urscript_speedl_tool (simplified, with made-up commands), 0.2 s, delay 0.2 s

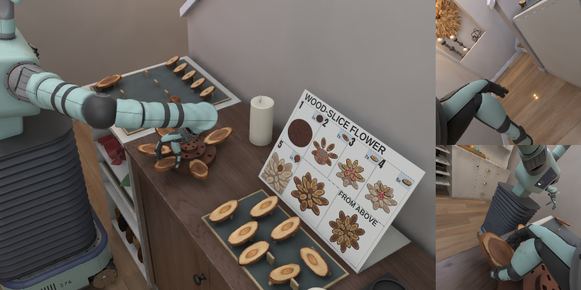R -164 947 1118, -15 95 -26, -85 1 53, 47, tips 13 7 105, 18 67 105, 3 66 105. L -846 1007 1883, 0 100 0, -85 0 -52, 81, tips 13 10 103, 18 -89 104, 3 -90 105. Base. Camera 1816, -1 62 78, 100 1 0

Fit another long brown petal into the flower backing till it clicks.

right: speedl(in_tool([0.001, -0.004, 0.008, -0.04, -0.05, -0.01]), a=5)
right: rq_move(153)
right: set_thumb([0.000, 0.000, 0.000])
right: set_index([0.000, 0.000, 0.000])
right: set_middle([0.000, 0.000, 0.000])
left: speedl(in_tool([0.000, 0.000, 0.000, 0.00, 0.00, 0.00]), a=5)
left: rq_move(0)
left: set_thumb([0.000, 0.000, 0.000])
left: set_index([0.000, 0.000, 0.000])
left: set_middle([0.000, 0.000, 0.000])
set_base([0.000, 0.000, 0.00])
